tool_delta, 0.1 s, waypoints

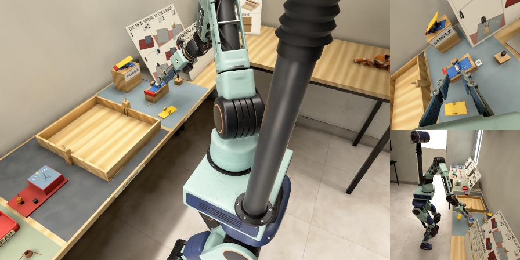R -140 625 1032, -63 76 20, 60 30 75, 35. Base. Camera 732, 0 67 74, 100 0 0

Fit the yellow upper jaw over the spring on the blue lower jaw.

R487497491509484539521 B500500500
